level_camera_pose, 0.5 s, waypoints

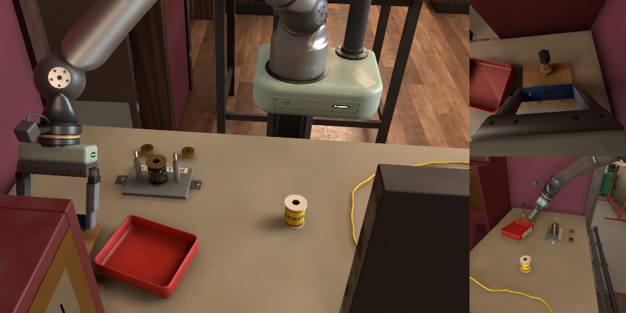R -282 558 527, -5 84 -55, -100 0 9, 99. Camera 601, 0 63 78, 100 -1 0
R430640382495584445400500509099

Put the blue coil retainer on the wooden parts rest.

R430643382495584445400500509089
